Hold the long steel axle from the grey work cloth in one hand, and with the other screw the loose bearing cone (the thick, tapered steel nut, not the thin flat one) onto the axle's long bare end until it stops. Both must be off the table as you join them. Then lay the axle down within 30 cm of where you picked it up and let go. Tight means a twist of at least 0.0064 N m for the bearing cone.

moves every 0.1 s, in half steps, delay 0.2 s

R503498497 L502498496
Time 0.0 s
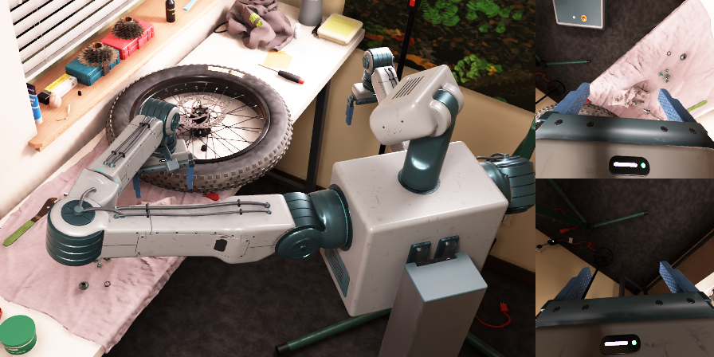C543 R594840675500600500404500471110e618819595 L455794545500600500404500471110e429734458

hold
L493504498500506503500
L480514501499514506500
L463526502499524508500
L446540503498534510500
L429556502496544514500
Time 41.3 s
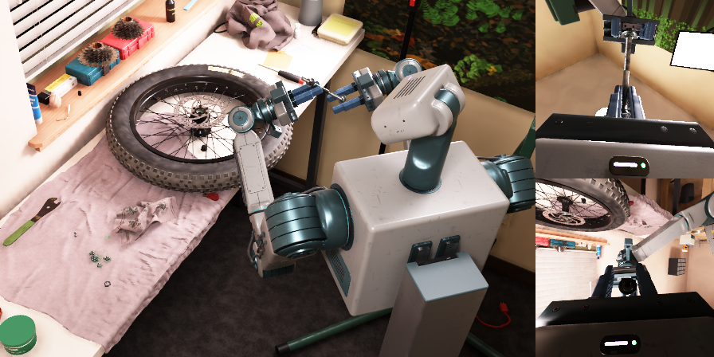C543 R557790628410537478527511404032e625834580 L548771622589460521473489595009e521841538

R492518475
R454560478
R445560493
R461532509
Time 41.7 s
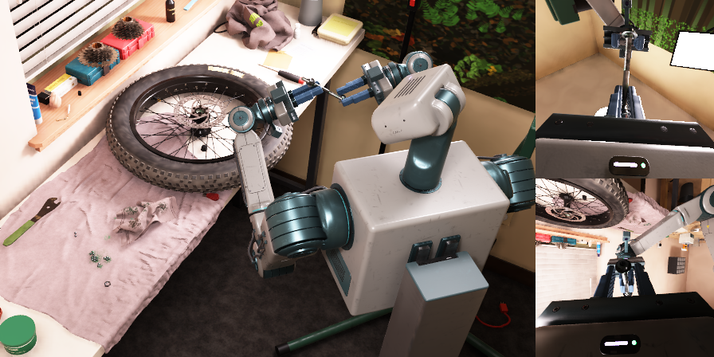C543 R562784627410538479527512404030e629833583 L548771622589460521473489596009e522841537

R507476518
R547434516
R557434500
R540462483
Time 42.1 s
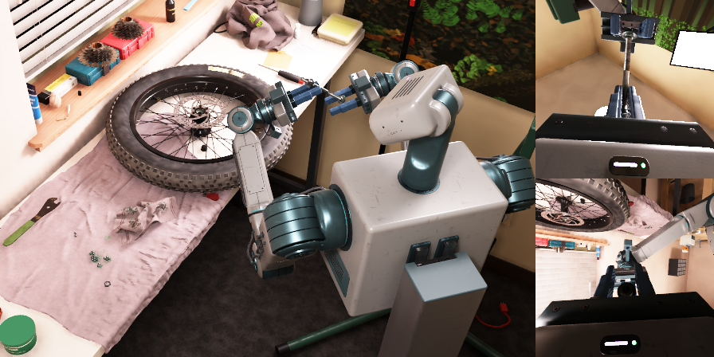C543 R555791627410538479527511404031e624835579 L547771622589460521473489596009e522841537

R492516475
R451558478 L496496495
R441560494
R461532509
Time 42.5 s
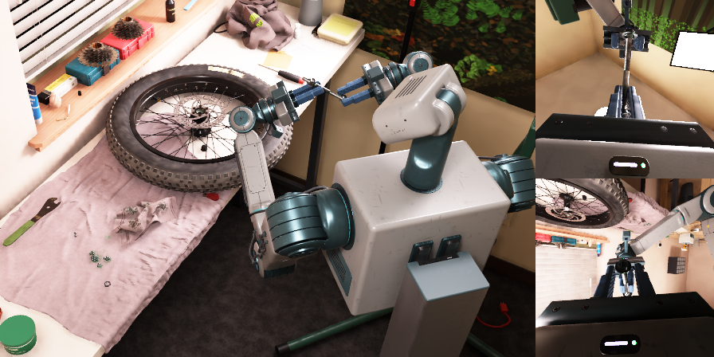C543 R562784627410537479527512404030e629833583 L549771622589460521473489596009e522841537

R510476518
R550434516
R557434500
R539462484
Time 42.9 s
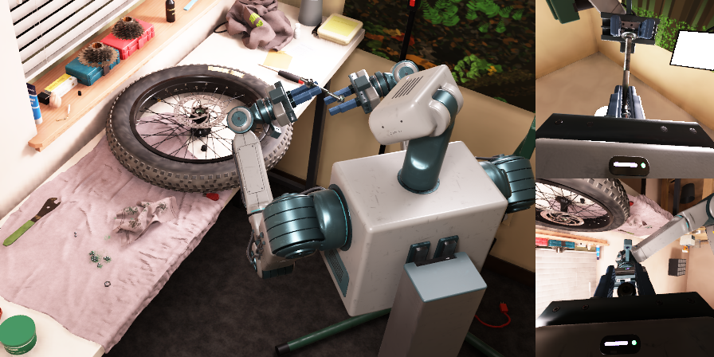C543 R555790627410538479527511404030e624835579 L547771622589460521473489596009e522841538

R492516475
R451558478
R442560493
R461532509
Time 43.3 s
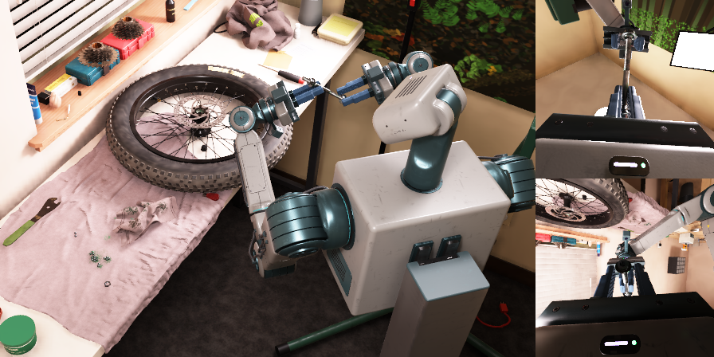C543 R562784627410537479527512404030e629833583 L549771622589460521473489596009e522841537

R508476516
R548434515
R557434500
R539462484
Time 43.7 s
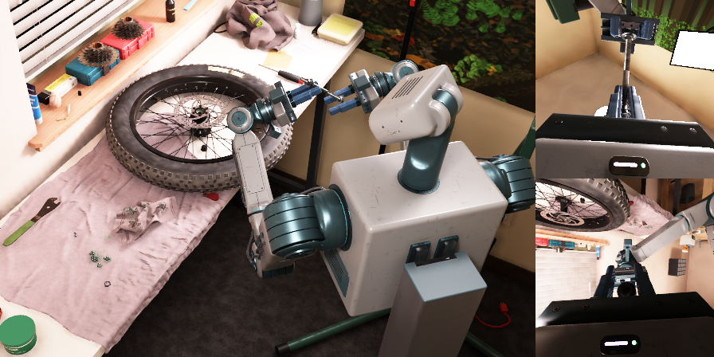C543 R555790627410538479527511404030e623835579 L547771622589460521473489596009e522841538

R491518476
R451558478
R442560493
R461532509
